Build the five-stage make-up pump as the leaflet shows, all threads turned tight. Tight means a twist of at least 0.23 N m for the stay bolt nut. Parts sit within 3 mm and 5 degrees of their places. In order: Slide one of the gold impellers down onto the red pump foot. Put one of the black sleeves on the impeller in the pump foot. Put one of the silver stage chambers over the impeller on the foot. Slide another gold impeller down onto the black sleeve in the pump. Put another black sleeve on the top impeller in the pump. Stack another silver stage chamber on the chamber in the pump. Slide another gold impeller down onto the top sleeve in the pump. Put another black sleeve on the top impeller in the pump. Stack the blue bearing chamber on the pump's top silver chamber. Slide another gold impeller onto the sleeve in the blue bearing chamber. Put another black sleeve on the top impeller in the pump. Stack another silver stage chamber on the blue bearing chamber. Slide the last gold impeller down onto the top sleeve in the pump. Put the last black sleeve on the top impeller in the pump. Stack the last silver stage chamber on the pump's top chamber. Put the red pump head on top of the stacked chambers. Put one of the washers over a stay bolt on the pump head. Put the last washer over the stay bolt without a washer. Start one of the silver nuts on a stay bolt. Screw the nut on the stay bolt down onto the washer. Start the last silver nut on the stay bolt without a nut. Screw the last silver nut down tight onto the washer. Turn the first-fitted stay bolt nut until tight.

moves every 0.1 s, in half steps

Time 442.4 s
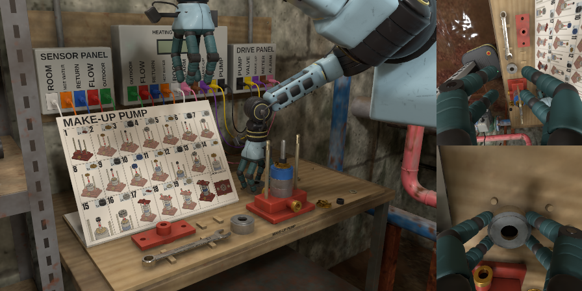C516 R529605516500600500573500568038t519473631i519528631m481528631r481472631e596514524 L490519440500600500453500588029t519523631i519477631m481477631r481523631e494463363

hold
hold
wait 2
R504474498
R506446493
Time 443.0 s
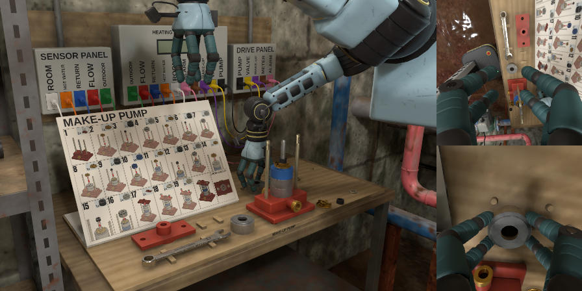C516 R529605516500600500573500568038t519474630i519528631m481528631r481472631e597513524 L490519440500600500453500588029t519523631i519477631m481477631r481523631e494463363

R510412478500504500500
R516388462500506500500
R520370450500510500500
R522364445500510500500
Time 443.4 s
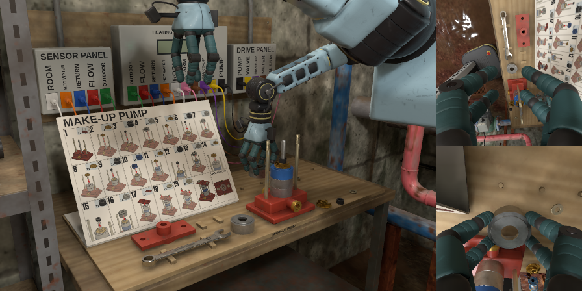C516 R531588511500600500575500566038t519474630i519528631m481528631r481472631e601505529 L490519440500600500453500588029t519523631i519477631m481477631r481523631e494463363

R524362439497510499500
R526364439497510499500
R527368436499510498500
R529376433499510498500e503442501
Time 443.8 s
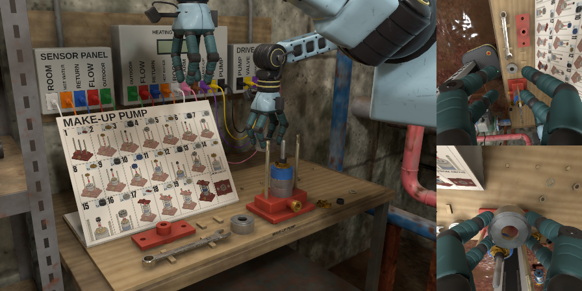C516 R534569502499600500578501562038t519474630i519528631m481528631r481472631e604495531 L490519440500600500453500588029t519523631i519477631m481477631r481523631e494463363

R535400421499508498500e497450497
R541430414499506498500
R542468421499504498500
R534494437
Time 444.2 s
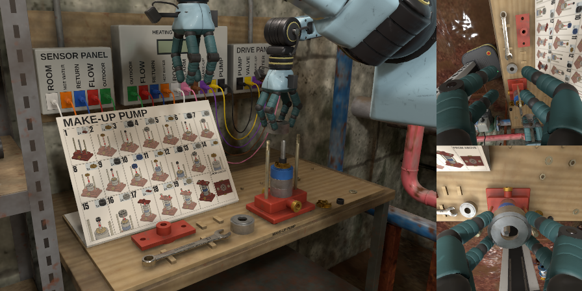C516 R540553488499600500581500558038t519474630i519528631m481528631r481472631e604488531 L490519440500600500453500588029t519523631i519477631m481477631r481523631e494463363

R522506460
hold
hold
hold
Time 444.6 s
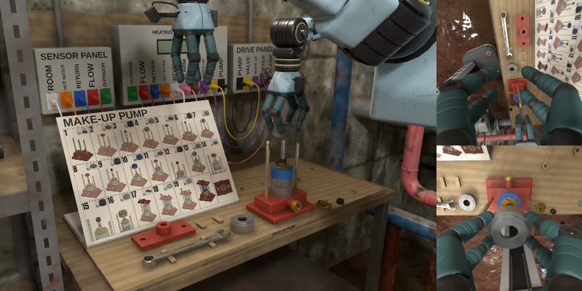C516 R543554483500600500582500558038t519474630i519528631m481528631r481472631e602489530 L490519440500600500453500588029t519523631i519477631m481477631r481523631e494463363

R504498498
hold
R502504499
R502516499
R500530500
R502538499
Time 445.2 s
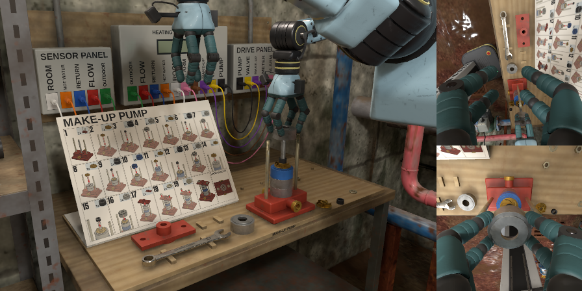C516 R543556483500600500581500558038t519474630i519528631m481528631r481472631e602490530 L490519440500600500453500588029t519523631i519477631m481477631r481523631e494463363

R502548499
R502558499
R502560499
R502554499
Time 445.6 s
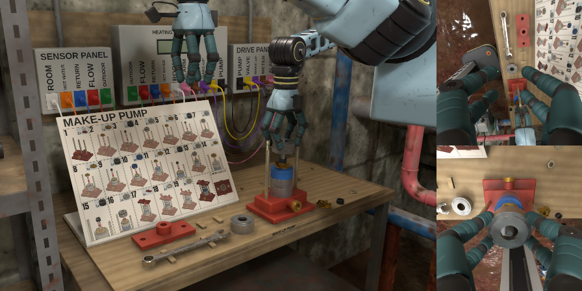C516 R543565483500600500582500558038t519474630i519528631m481528631r481472631e601494530 L490519440500600500453500588029t519523631i519477631m481477631r481523631e494463363

R504536498
R504520498
hold
hold
